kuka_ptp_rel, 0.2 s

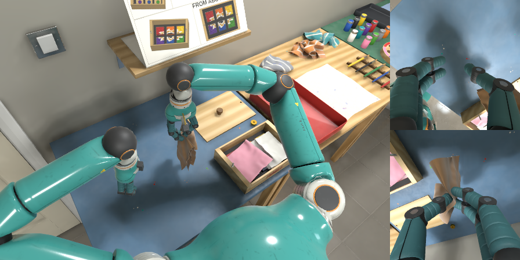R joints 141 43 -69 90 114 -104 3, 455 8 198, -1 0 -100, 17 98 0, 0, tips 0 -12 145, 12 2 146, -12 1 146. L joints 148 89 -79 133 -63 93 47, 379 198 170, 17 0 -99, 85 -51 14, 30, tips 0 24 145, 12 -23 147, -12 -23 147. Torso joints 314. Base. Camera -19 205 862, 56 -29 -78, -42 -91 3

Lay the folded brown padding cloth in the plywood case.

R: PTP_REL {A1 0.09, A2 -0.02, A3 0.03, A4 0.15, A5 0.06, A6 0.00, A7 0.19}
L: PTP_REL {A1 0.09, A2 0.15, A3 0.08, A4 0.18, A5 0.10, A6 0.02, A7 0.07}
L: GRIP(30.4)
SET_base({forward 4.2, left -31.4, turn_left -4.46})
